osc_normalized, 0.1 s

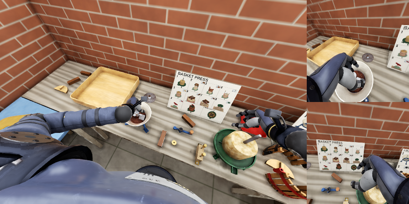R 449 -269 1099, 18 47 -86, 93 -37 0, 27, tips 15 18 125, 15 76 125, 6 44 74, -10 40 66, -21 39 60. L 453 197 986, 31 -35 -88, -75 -66 0, 27, tips 15 -18 124, 15 -76 125, 6 -44 74, -10 -41 66, -22 -39 59. Base. Head 17 55. Camera 119 21 1568, 55 17 -82, 29 -96 0

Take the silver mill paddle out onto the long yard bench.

[0.000, 0.000, 0.000, 0.000, 0.000, 0.000, 0.43, 0.000, 0.000, 0.000, 0.000, 0.000, 0.000, 0.000, 0.000, 0.000, 0.000, 0.000, 0.000, 0.000, 0.000, 0.000, -0.005, 0.086, -0.065, 0.000, 0.000, 0.000, 0.44, 0.000, 0.000, 0.000, 0.000, 0.000, 0.000, 0.000, 0.000, 0.000, 0.000, 0.000, 0.000, 0.000, 0.000, 0.000, 0.000, 0.000, 0.000, 0.000, 0.000]
